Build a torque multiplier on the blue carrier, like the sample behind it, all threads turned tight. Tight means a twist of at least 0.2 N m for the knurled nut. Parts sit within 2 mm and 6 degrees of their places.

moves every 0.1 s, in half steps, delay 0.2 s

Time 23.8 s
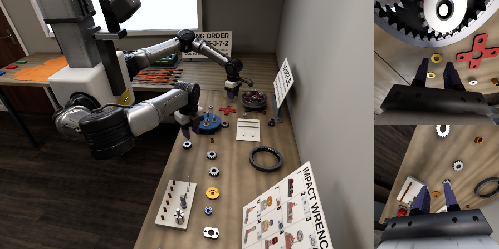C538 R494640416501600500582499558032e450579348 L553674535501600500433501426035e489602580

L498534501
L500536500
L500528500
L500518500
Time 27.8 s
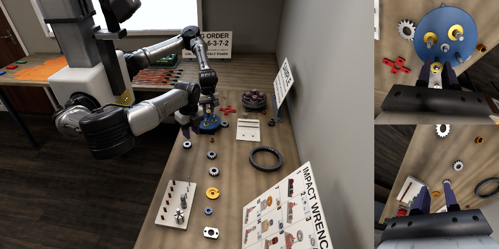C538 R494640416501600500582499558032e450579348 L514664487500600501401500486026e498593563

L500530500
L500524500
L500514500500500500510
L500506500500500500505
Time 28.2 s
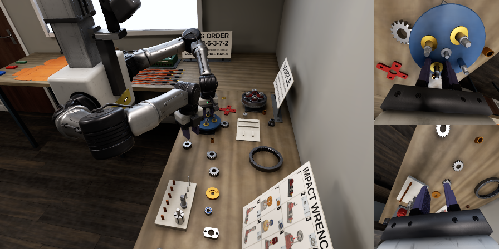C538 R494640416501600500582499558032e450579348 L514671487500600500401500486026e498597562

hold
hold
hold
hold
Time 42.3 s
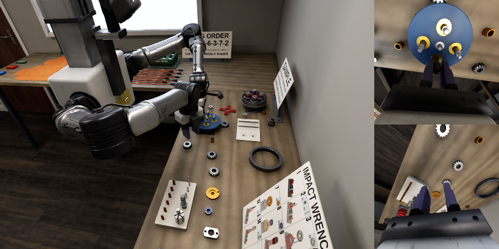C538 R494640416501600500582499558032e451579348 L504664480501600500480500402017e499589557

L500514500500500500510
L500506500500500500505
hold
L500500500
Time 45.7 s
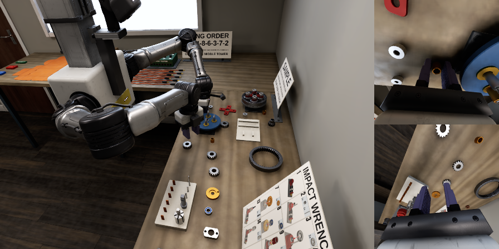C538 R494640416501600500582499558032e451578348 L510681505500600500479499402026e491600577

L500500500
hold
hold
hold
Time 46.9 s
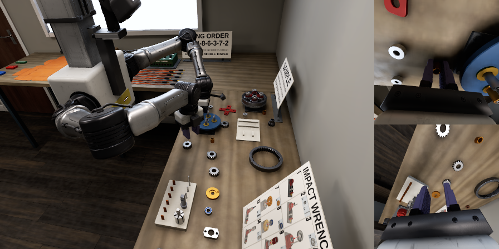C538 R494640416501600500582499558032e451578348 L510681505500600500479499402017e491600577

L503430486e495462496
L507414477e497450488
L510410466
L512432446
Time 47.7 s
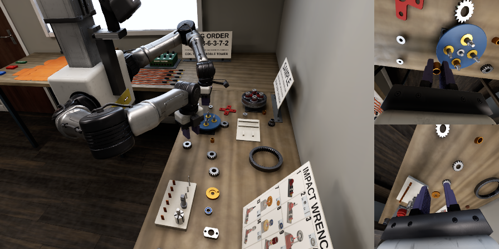C538 R494640416501600500582499558032e451578348 L513656493500600500479500402017e493587569

L503506493
hold
hold
hold
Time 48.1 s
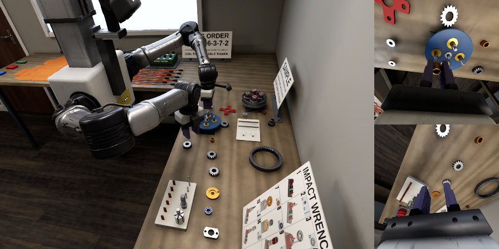C538 R494640416501600500582499558032e451578348 L514657487500600500479500402017e496588563

L498506501
L498514501e501500497
L500522500
L500528500
L500530500500498500500
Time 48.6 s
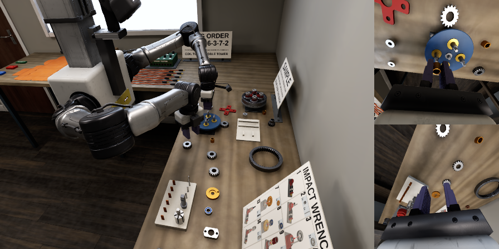C538 R494641416501600500582499558032e451579348 L514659487500600500479500402017e496588563

L500528500
L500526500
L500528500
L500522500
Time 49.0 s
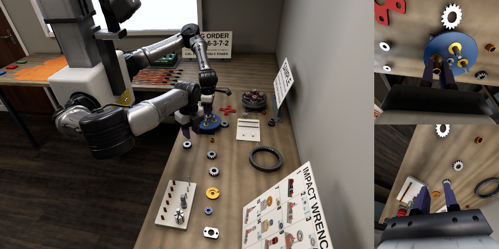C538 R494640416501600500582499558032e451579348 L514664487500600500480499402017e497591562

L500514500500500500510
L500506500500500500505
hold
hold
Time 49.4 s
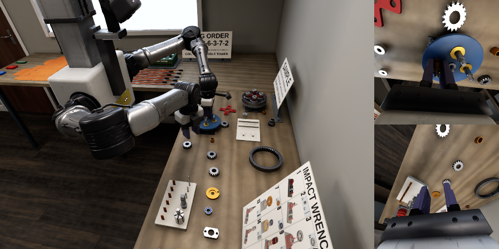C538 R494640416501600500582499558032e451579348 L514669487500600500480500402017e498593562

hold
hold
hold
hold
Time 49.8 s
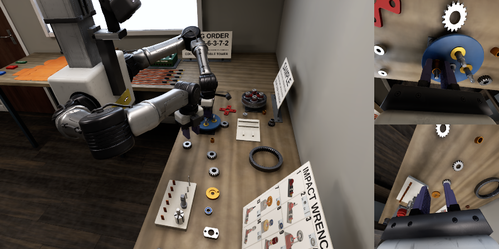C538 R494640416501600500582499558032e451579348 L514669487500600500480500402022e498594562

R496500477 L500488500
R490500452 L501472497
R487500440 L500448488e493466497
R487500447 L502432476500500500504
R493500469 L505442450
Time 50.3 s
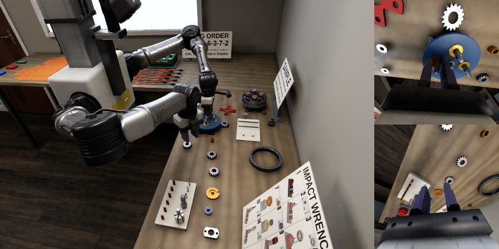C538 R493640409501600500582499558032e447580345 L514665487500600499480499402022e498592562

L505466420
L508486397
L509498390e525496394
L507510395
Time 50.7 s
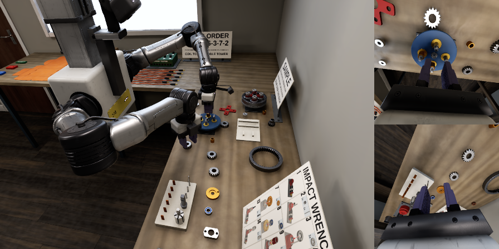C538 R491641404501600500581499558032e442581340 L515655474500600500480500402026e499586554

L507522407
R500500500 L505552434499502498500
L502576464
L501574486e509538472
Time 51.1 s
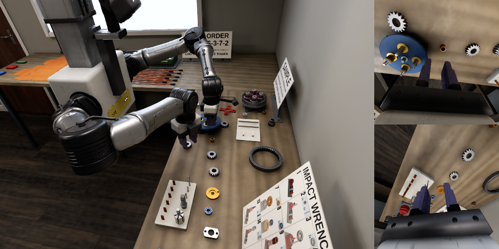C538 R491641404501600500582499558032e442581340 L517658452500600500480500402026e504588532

L501552495
L502526499
hold
hold
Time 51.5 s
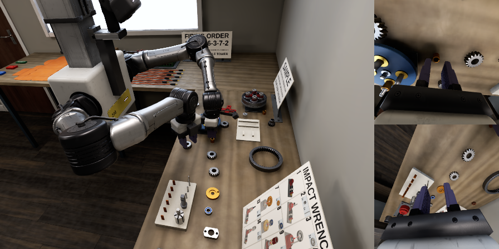C538 R491640404501600500582499558032e442581340 L517672449500600500479500402026e506595525

L498512501
L498524501
L498534501
L501536502
L501528502
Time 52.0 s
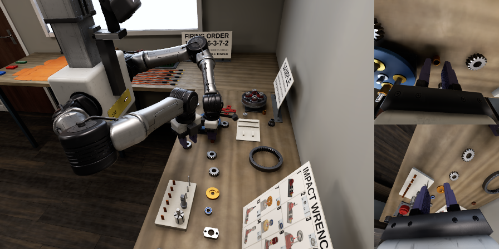C538 R491640404501600500582499558032e442581340 L517674449500600500479500402026e506597525

L500518500
hold
hold
L500500500503500501486
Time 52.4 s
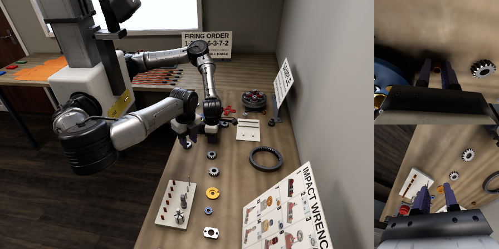C538 R491640404501600500582499558032e442581340 L517680450500600500479500402026e507601524

hold
L500500500500500500500
hold
hold
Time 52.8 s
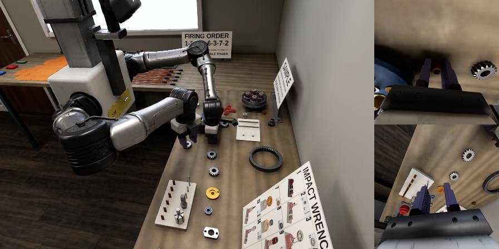C538 R491640404501600500582499558032e442581340 L517681449500600501479501402026e507601523

hold
hold
L500500500500500500494
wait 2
L500488500
L498472501
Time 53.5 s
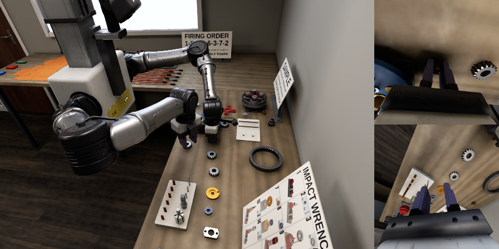C538 R491640404501600500582499558032e442581340 L517681450500600500479500402017e507601524

L498448508e495462515
L496426516e492450526
R500500500 L493410527e489444539
L489410539e485442549
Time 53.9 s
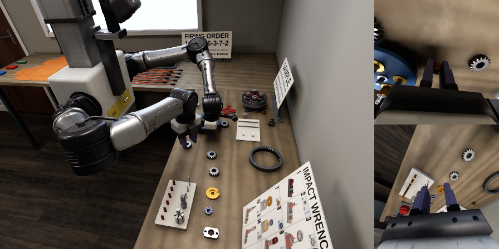C538 R491640404501600500582499558032e442581340 L516673451501600500479500402017e506598525

L482434562
L476466577
L478490572501498502500
L485504549
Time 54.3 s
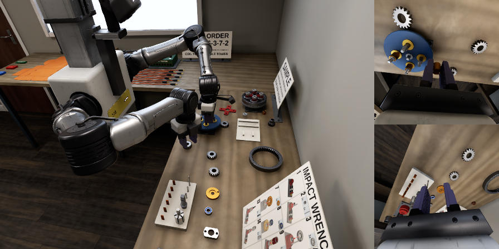C538 R491640404501600500582499558032e442581340 L513657461501600500479500402017e503586536

L493508523
L498506508
hold
hold
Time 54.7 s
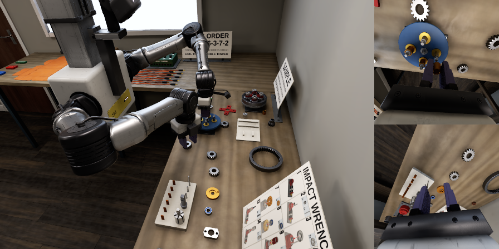C538 R491640404501600500582499558032e442581340 L510657470500600500480500402017e501585547

hold
L499506498
L500514500499500498500
L500524500
L500528500
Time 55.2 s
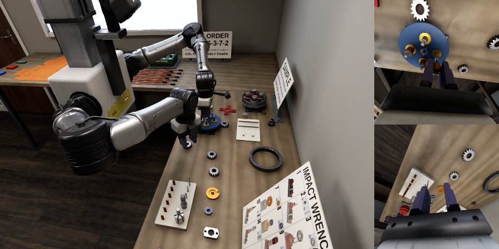C538 R491640404501600500582499558032e442581340 L511658470500600500480500402017e501586547

L501530497
L500528500
L500528500
L500528500e504512495
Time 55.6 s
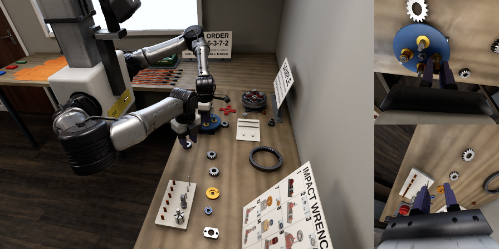C538 R491640404501600500582499558032e442581340 L511664470501600500480500402017e502589546

L500522500e502506496
L500514500500500500510e501502495
L500506500500500500505
hold
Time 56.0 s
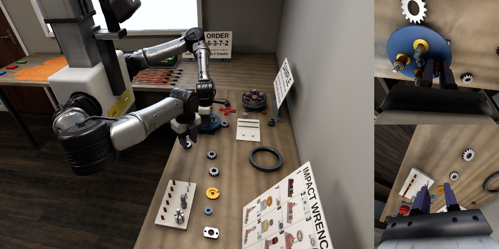C538 R491641404501600500582499558032e442581340 L511669470501600500480500402017e503592545

L500500500
hold
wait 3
L500488500
L503474501
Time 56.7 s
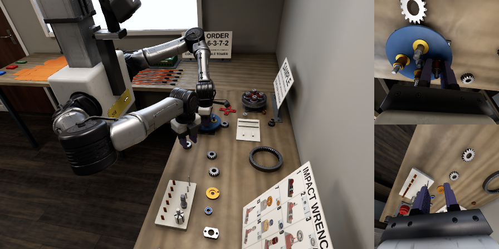C538 R491640404501600500582499558032e442581340 L511669470501600500480500402022e503592545

L508456502500498500500
L520448507502492499504
L551452516507476496500
L581466526509462492500
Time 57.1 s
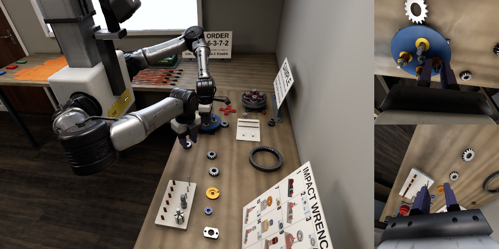C538 R491640404501600500582499558032e442581340 L511664470501600500480500402022e502589546

L603484531510452489500e499490491
L612494535510448489500e503494482
L614498534511446487500e507502473
L615500536510446485500e509510469
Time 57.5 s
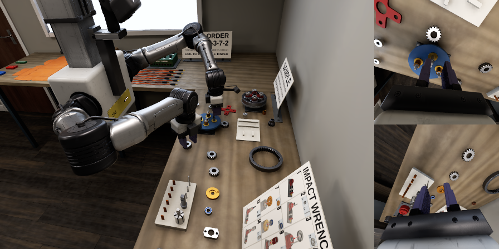C538 R491640404501600500582499558032e442581340 L527657475505600506505506400026e501586546

L617502535509446483500e509514464
L617500535508448481500e511518456
L617500535507448480500e515526447
L615504536507448480500e513534441
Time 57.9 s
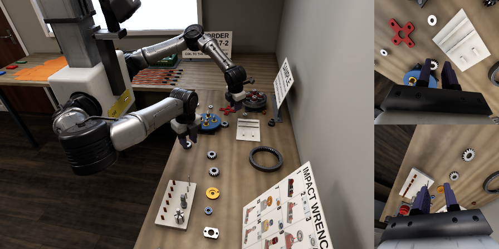C538 R491641404501600500582499558032e442581340 L551656482510598516544510411026e503587540

L606514532507452480500
L595530529505458481500
L570556523504470484500
L545574517503482489500
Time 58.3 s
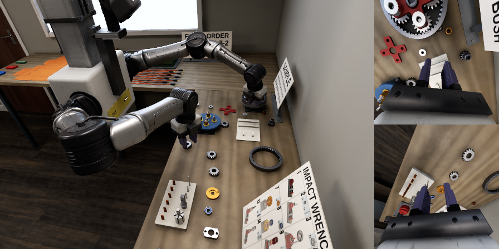C538 R491640404501600500582499558032e442581340 L575657490515596525575505434026e506594527

L523566512
L512544509
L506522506
hold
